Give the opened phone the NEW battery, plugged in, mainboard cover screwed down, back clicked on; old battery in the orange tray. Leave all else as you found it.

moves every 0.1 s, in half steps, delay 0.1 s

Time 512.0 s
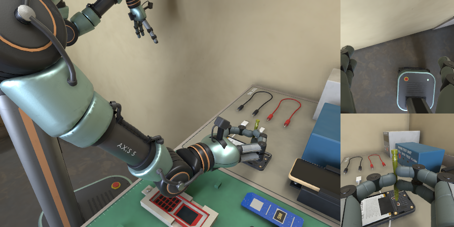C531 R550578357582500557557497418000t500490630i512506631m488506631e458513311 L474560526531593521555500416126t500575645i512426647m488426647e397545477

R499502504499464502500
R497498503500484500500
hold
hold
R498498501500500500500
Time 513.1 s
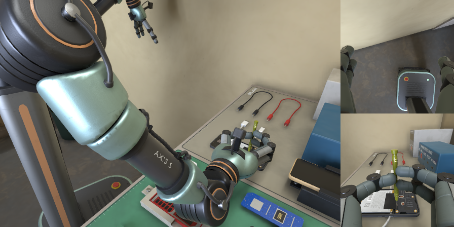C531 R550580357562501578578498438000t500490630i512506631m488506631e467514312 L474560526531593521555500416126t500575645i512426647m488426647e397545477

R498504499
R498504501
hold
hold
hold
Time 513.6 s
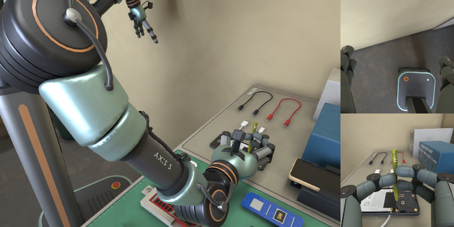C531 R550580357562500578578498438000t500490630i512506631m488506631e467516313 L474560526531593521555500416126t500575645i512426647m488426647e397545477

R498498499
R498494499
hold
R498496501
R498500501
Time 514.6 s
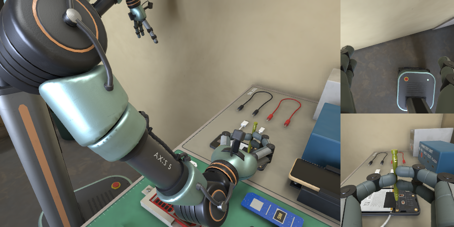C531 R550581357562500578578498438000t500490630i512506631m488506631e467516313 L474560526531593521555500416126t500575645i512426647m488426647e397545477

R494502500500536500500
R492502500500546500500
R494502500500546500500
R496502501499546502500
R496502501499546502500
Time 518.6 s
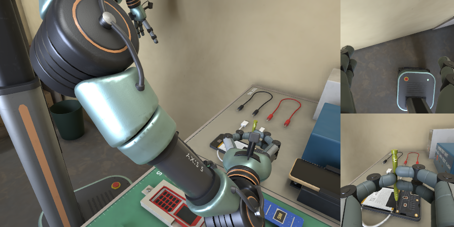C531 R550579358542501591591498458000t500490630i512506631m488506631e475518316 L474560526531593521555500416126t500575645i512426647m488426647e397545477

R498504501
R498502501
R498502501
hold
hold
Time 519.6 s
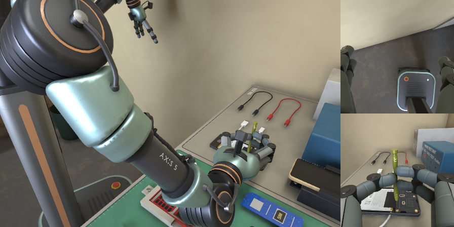C531 R550581358562500578578498438000t500490630i512506631m488506631e468516314 L474560526531593521555500416126t500575645i512426647m488426647e397545477

R496502499500548500500
R496502501500548500500
R494502500499546502500
R494502500499546502500
R496502501499548502500
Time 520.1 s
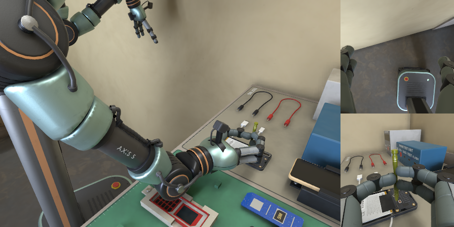C531 R550581357588500548548498412000t500490630i512506631m488506631e456516313 L474560526531593521555500416126t500575645i512426647m488426647e397545477

R496502501499546502500
R496502501499546502500
R496502501500546500500
R496502501500546500500
R496502501499548502500
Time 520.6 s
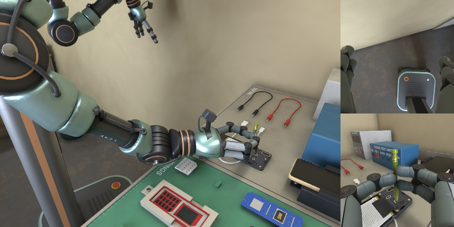C531 R550581356600500509509498400000t500490630i512506631m488506631e445523322 L474560526531593521555500416126t500575645i512426647m488426647e397545477

R497502503499546502500
R497502503499546502500
R498502501499546502500
R498502501500546500500
R497502503500546500500
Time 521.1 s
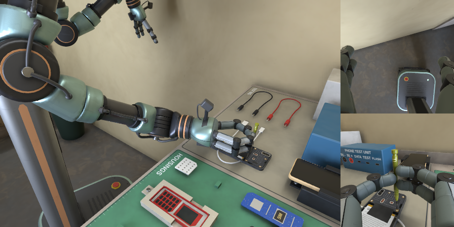C531 R550581356595500468468498405000t500490630i512506631m488506631e440533338 L474560526531593521555500416126t500575645i512426647m488426647e397545477

R497502503501546502500
R498500501501548502500
R498500501502546501500
R499500502500544500500
R500498500500528500500
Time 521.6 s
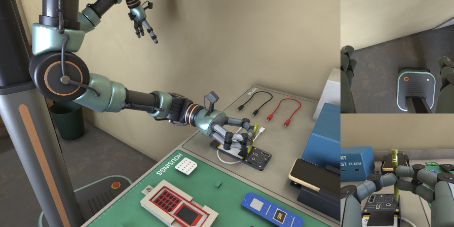C531 R549581355575500434434498425000t500490630i512506631m488506631e445541356 L474560526531593521555500416126t500575645i512426647m488426647e397545477

R499494498
R499490498
R499486498500494500500
R499488496500464500500
R500492494501428498500
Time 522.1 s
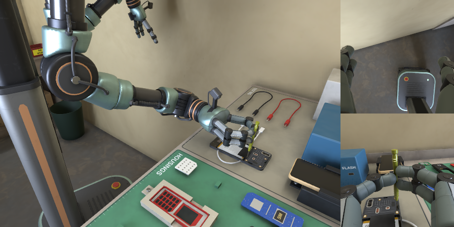C531 R549579355572500430430498428000t500490630i512506631m488506631e449542359 L474560526531593521555500416126t500575645i512426647m488426647e397545477

R498496493501404498500
R497498495500392500500
R499500498500396500500
R501500498500406500500
R502500499499410502500
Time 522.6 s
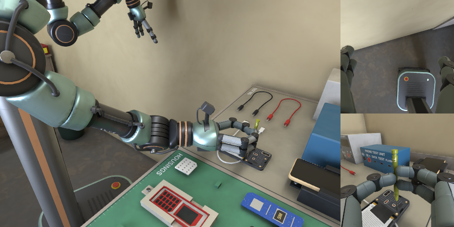C531 R550578356600499507507498400000t500490630i512506631m488506631e442525325 L473560525531593521555500416126t500575645i512426647m488426647e397545477

R502500499500416500500
R502500499500416500500
R502500501500426500500
R499500502499442502500
R497502503501464502500
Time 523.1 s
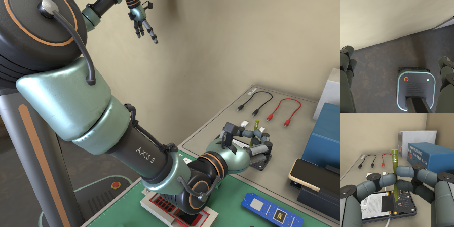C531 R550579357571500571571497429000t500490630i512506631m488506631e462513310 L474560526531593521555500416126t500575645i512426647m488426647e397545477

hold
R497498503500496500500
hold
hold
R498500501
R499502502
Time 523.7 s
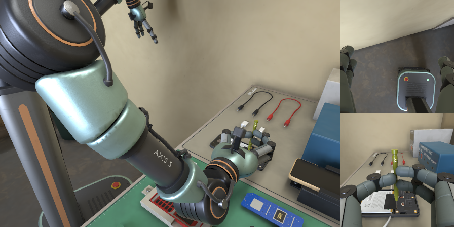C531 R550579357562501578578498438000t500490630i512506631m488506631e467514311 L474560526531593521555500416126t500575645i512426647m488426647e397545477

R499502502
R498502501
R498504499
R498504499
R498502501
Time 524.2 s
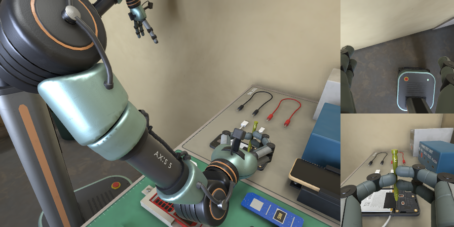C531 R550580357563501578578498437000t500490630i512506631m488506631e467515313 L474560526531593521555500416126t500575645i512426647m488426647e397545477

hold
hold
R496500499500518500500
R494502498501536498500
R492502500500546500500t500516491i500482485m500481482
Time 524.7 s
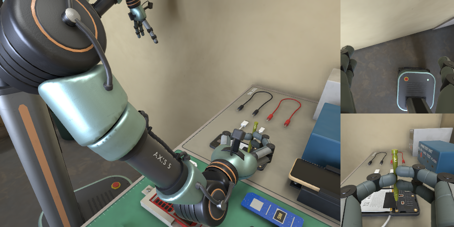C531 R550581358565500576576498435000t500490630i512506631m488506631e466515313 L474560526531593521555500416126t500575645i512426647m488426647e397545477

R494502500498546499500
R494502500498548501500
R496502501499546502500
R496502501499546502500
R496502501500546500500
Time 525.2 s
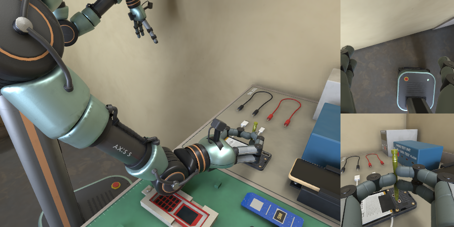C531 R550581357590500543543497410000t500490630i512506631m488506631e453517314 L474560526531593521555500416126t500575645i512426647m488426647e397545477

R496502501500546500500
R498502501500546500500
R498502501499546502500
R498502501499546502500
R498502501500548500500
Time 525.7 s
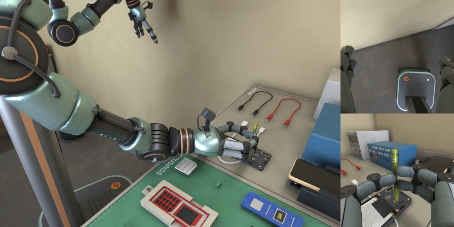C531 R550581356600500505505497400000t500490630i512506631m488506631e443524324 L474560526531593521555500416126t500575645i512426647m488426647e397545477

R498502501500548500500
R498502501501546502500
R498502501501546502500
R498502501500548500500
R498500501500544500500
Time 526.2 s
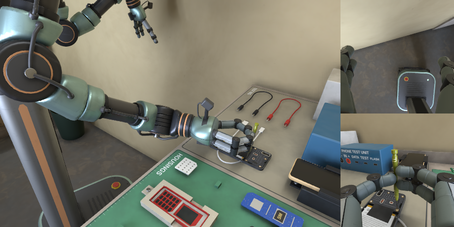C531 R549581356593501465465498407000t500490630i512506631m488506631e440535342 L474560526531593521555500416126t500575645i512426647m488426647e397545477

R500498500500528500500
R501494498
R499490498500502500500
R497486497500494500500
R499488496500462500500
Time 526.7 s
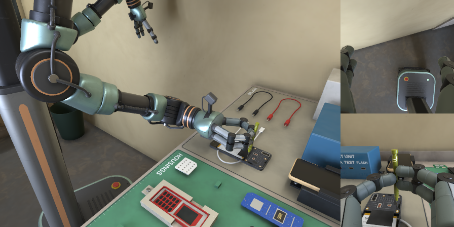C531 R549580356584500446446497416000t500490630i512506631m488506631e443539350 L474560526531593521555500416126t500575645i512426647m488426647e397545477

R501492496501428498500
R497496495501408498500
R497498495500406500500
R501500496499408502500
R502502499500412500500
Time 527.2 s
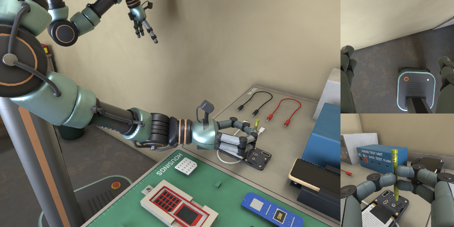C531 R550578356600500502502497400000t500490630i512506631m488506631e443524324 L473560526531593521555500416126t500575645i512426647m488426647e397545477

R504500501500418500500
R502498501500416500500
R502496501502418501500
R499500502502420501500
R499502504499436502500
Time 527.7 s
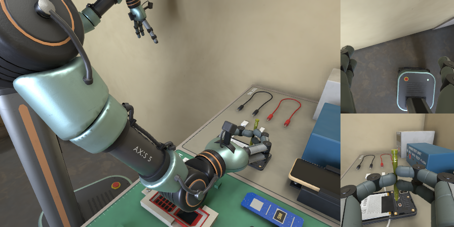C531 R550578357571500570570497429000t500490630i512506631m488506631e464513311 L474560526531593521555500416126t500575645i512426647m488426647e397545477

R499504504499454502500
R498502501499474502500
hold
hold
R496496501
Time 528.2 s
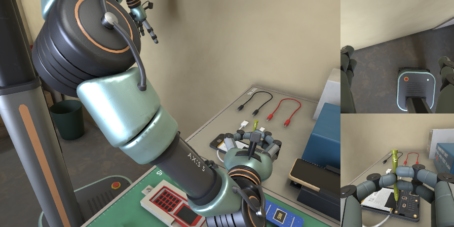C531 R550579358542501591591498458000t500490630i512506631m488506631e476518316 L474560526531593521555500416126t500575645i512426647m488426647e397545477

hold
R498498501
R498500501
R498502501
R498504501
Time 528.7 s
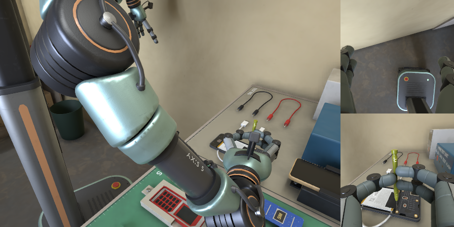C531 R550579358542501591591498458000t500490630i512506631m488506631e475518316 L474560526531593521555500416126t500575645i512426647m488426647e397545477

R498504501
R498504501
R498504499
R498504499
hold
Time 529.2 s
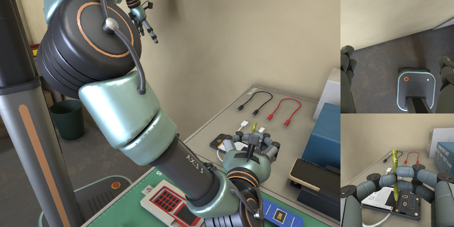C531 R550581358542500591591498458000t500490630i512506631m488506631e476519317 L474560526531593521555500416126t500575645i512426647m488426647e397545477

hold
hold
R496502499500518500500
R494502498500536500500
R492502498500546500500
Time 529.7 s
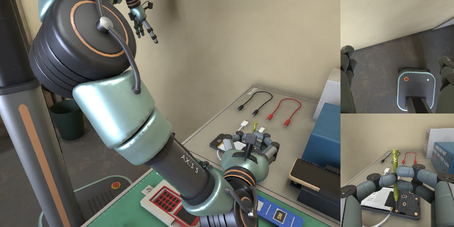C531 R550581358548500587587498452000t500490630i512506631m488506631e474519317 L474560526531593521555500416126t500575645i512426647m488426647e397545477

R494504498498548499500
R494504498500548500500
R496502499499546502500
R496502499499546502500
R496504501499546502500
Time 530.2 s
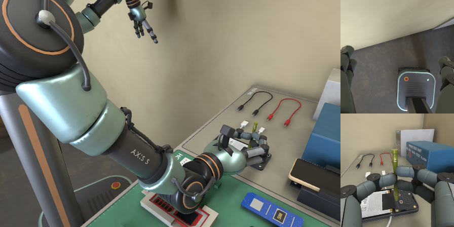C531 R550581357579500561561498421000t500490630i512506631m488506631e461515312 L474560526531593521555500416126t500575645i512426647m488426647e397545477

R494504500499548502500
R494504500499548502500
R496504501500548500500
R496504501500546500500
R496504501499546502500
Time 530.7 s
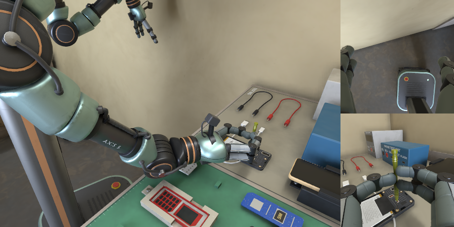C531 R550581357597500524524498403000t500490630i512506631m488506631e449519317 L474560526531593521555500416126t500575645i512426647m488426647e397545477

R498504501499546502500
R498504501499546502500
R498504501499546502500
R498504501499546502500
R498504501500546500500
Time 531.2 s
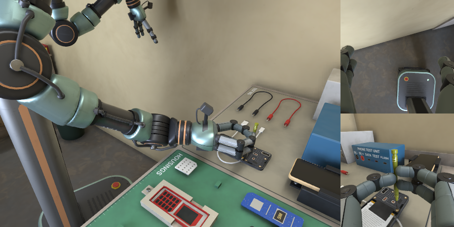C531 R550581356599500485485498401000t500490630i512506631m488506631e441529331 L473560526531593521555500416126t500575645i512426647m488426647e397545477

R498504501500548500500
R498504501499546502500
R498502501501546502500
R498502501502546501500
R499502502500548500500
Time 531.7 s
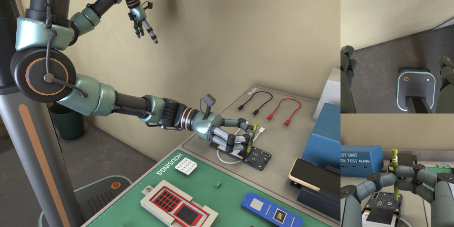C531 R549581356585500447447498415000t500490630i512506631m488506631e442538349 L474560526531593521555500416126t500575645i512426647m488426647e397545477

R499502502500544500500
R498498499501530502500
R499494498
R499488498
R499486498501494498500
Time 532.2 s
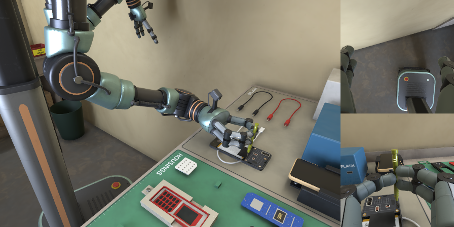C531 R549580355569501427427497431000t500490630i512506631m488506631e449543360 L474560526531593521555500416126t500575645i512426647m488426647e397545477

R499488496499462498500
R500494494499426498500
R496496493500402500500
R497496495500396500500
R499500496500396500500
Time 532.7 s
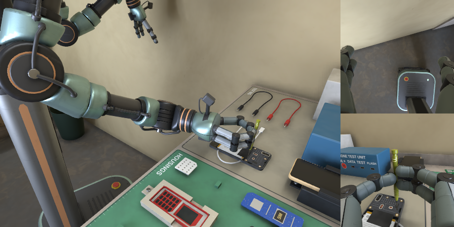C531 R550578356596500472472498404000t500490630i512506631m488506631e440534341 L473560526531593521555500416126t500575645i512426647m488426647e397545477

R502502499500406500500
R502502499499410502500
R502500501500414500500
R502498501500416500500
R500500500500424500500
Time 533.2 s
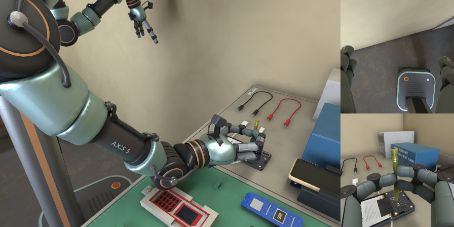C531 R550578357586500550550497414000t500490630i512506631m488506631e454515312 L474560526531593521555500416126t500575645i512426647m488426647e397545477

R500502500499442502500
R497502503501464502500
hold
R497498503500496500500
hold
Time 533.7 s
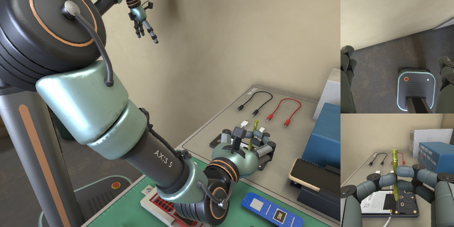C531 R550579357563501578578498438000t500490630i512506631m488506631e467514311 L474560526531593521555500416126t500575645i512426647m488426647e397545477

hold
R498500499
R498502501
R498502501
R498504501
R498506499
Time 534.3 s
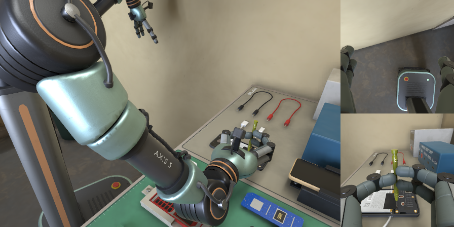C531 R550580357562501578578498438000t500490630i512506631m488506631e467515312 L474560526531593521555500416126t500575645i512426647m488426647e397545477

R498506499
R498504501
hold
hold
hold
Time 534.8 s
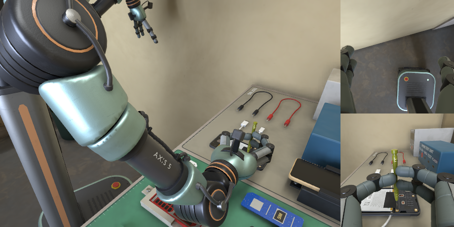C531 R550581358562500578578498438000t500490630i512506631m488506631e467516313 L474560526531593521555500416126t500575645i512426647m488426647e397545477

R496502499500518500500
R494502498500536500500
R492502498500546500500
R494502498498548499500
R496504501499546502500
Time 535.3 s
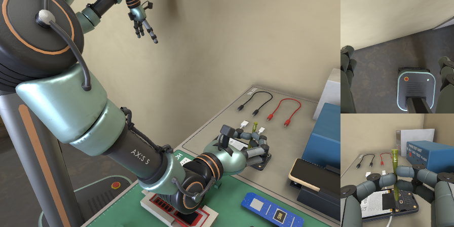C531 R550581357579500561561498421000t500490630i512506631m488506631e461515312 L474560526531593521555500416126t500575645i512426647m488426647e397545477

R496504501499546502500
R496504501499546502500
R496504501499546502500
R496504501500546500500
R496504501500546500500
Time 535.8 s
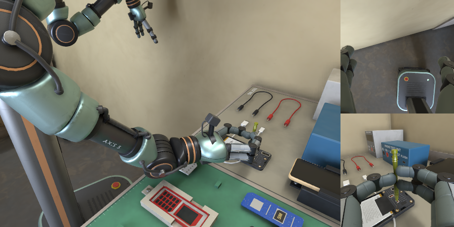C531 R550581357597500525525498403000t500490630i512506631m488506631e449519317 L474560526531593521555500416126t500575645i512426647m488426647e397545477

R496504501499546502500
R496504501499548502500
R498504501499548502500
R498502501499544502500
R498498499499528502500
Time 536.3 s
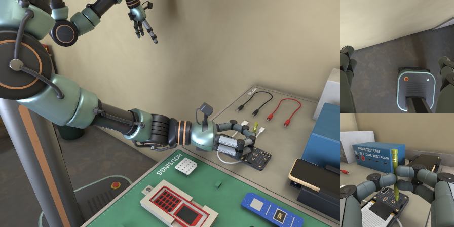C531 R549581356599500485485498401000t500490630i512506631m488506631e441529331 L474560526531593521555500416126t500575645i512426647m488426647e397545477

R499494498502512501500
R501488498
R499486498500500500500
R498490499500494500500
R498494499500490500500
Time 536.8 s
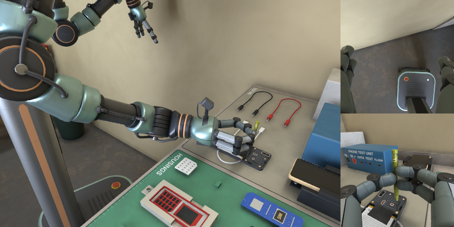C531 R549579356597501477477498403000t500490630i512506631m488506631e439531335 L474560526531593521555500416126t500575645i512426647m488426647e397545477

R498496499500488500500
R498498499500486500500
R500498500500484500500
R498500499500484500500
R498500499500486500500
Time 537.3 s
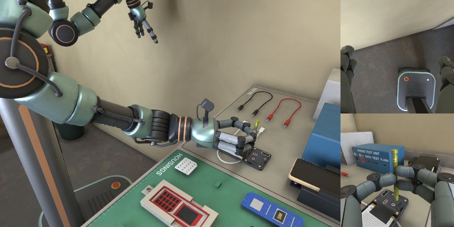C531 R550578356599501489489498401000t500490630i512506631m488506631e440527330 L474560526531593521555500416126t500575645i512426647m488426647e397545477

R498500499501490498500
R500500500501492498500
R500500500500494500500
hold
hold
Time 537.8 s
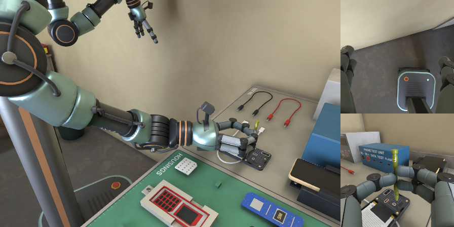C531 R550579356600501497497498400000t500490630i512506631m488506631e442525326 L474560526531593521555500416126t500575645i512426647m488426647e397545477

R511498489500468500500
R527496478501436498500
R533498470500422500500
R533498472500426500500
R521500483499448502500
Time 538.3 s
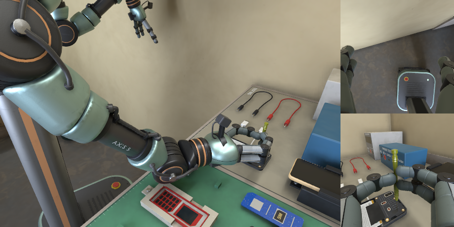C531 R555579353592500538538498408000t500490630i512506631m488506631e453517314 L474560525531593521555500416126t500575645i512426647m488426647e397545477

R507500496
hold
hold
hold
hold
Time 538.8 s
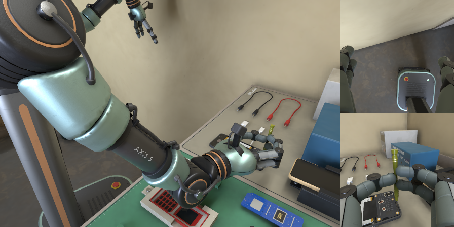C531 R557579352585501553553498415000t500490630i512506631m488506631e462514311 L474560526531593521555500416126t500575645i512426647m488426647e397545477

R498502499
R498504499
R498504499
R498502501
R498504501
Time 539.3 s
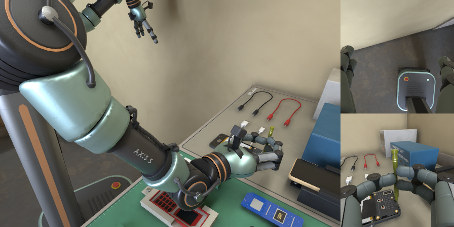C531 R557580351585501552552498415000t500490630i512506631m488506631e461514312 L474560526531593521555500416126t500575645i512426647m488426647e397545477

hold
R498502499
R498500499
hold
hold
R496500499500518500500
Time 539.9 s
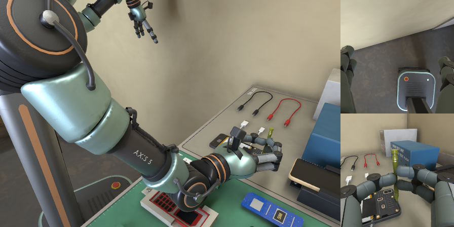C531 R557581352585501552552498415000t500490630i512506631m488506631e461515312 L474560526531593521555500416126t500575645i512426647m488426647e397545477

R496500501501536498500
R493500502500546500500
R496500501500546500500
R496502501500548500500
R498502501500548500500
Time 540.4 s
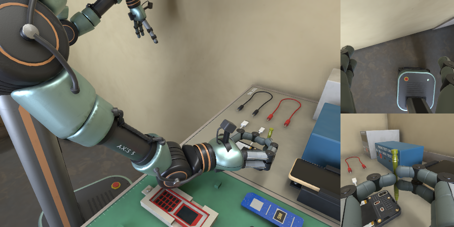C531 R556581351596500526526498404000t500490630i512506631m488506631e454519316 L474560526531593521555500416126t500575645i512426647m488426647e397545477

R497502503499548502500
R498500501499548502500
R498500501500548500500
R498500501500546500500
R497500503500546500500
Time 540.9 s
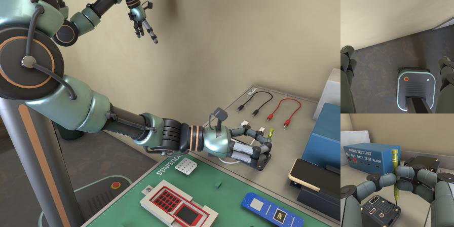C531 R556581350599500485485498401000t500490630i512506631m488506631e447529328 L474560526531593521555500416126t500575645i512426647m488426647e397545477

R498500501500548500500
R499500502500548500500
R499500502500548500500
R499500504500548500500
R499500502500548500500
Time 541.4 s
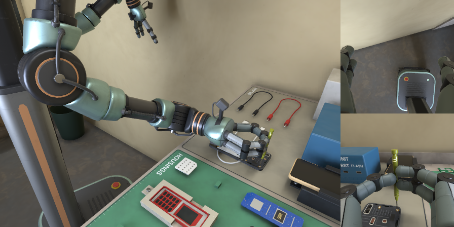C531 R556581350584500446446498416000t500490630i512506631m488506631e449539346 L474560526531593521555500416126t500575645i512426647m488426647e397545477

R499500502500548500500
R500500500500544500500
R498496499500528500500
R499494498
R499488498501502498500
